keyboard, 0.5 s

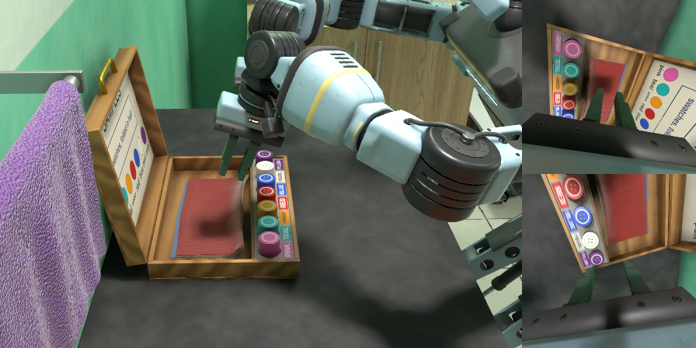R -9 540 1076, -17 99 0, -99 -17 -2, 49. L -45 514 846, -32 95 -1, -95 -32 -3, 20. Base. Camera 680, 0 53 85, 100 0 0

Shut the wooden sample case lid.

R> d45 r17 w84 l4 z18 L> a38 r75 w14 j19
